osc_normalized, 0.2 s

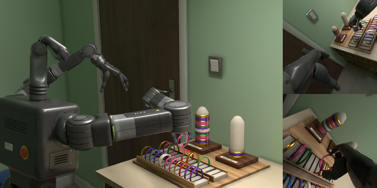R 572 -244 125, -8 -36 -93, 96 -29 3, 42, tips 16 7 125, 15 85 125, 7 44 64, -10 41 57, -21 40 52. L 565 155 295, 0 -1 -100, -73 68 0, 96, tips 15 12 123, 21 -106 124, 4 -106 125, -13 -107 122, -28 -104 102. Base. Camera -743 -1186 691, 73 65 -22, 66 -75 -3

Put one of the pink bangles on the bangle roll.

[0.073, -0.089, 0.187, 0.210, -0.083, -0.055, 0.44, 0.000, 0.000, 0.000, 0.000, 0.000, 0.000, 0.000, 0.006, -0.004, 0.000, 0.000, 0.000, -0.002, 0.006, -0.004, 0.000, -0.002, 0.000, 0.000, 0.000, 0.000, -1.00, 0.000, 0.000, 0.000, 0.000, 0.000, 0.000, 0.000, 0.000, 0.000, 0.000, 0.000, 0.000, 0.000, 0.000, 0.000, 0.000, 0.000, 0.000]
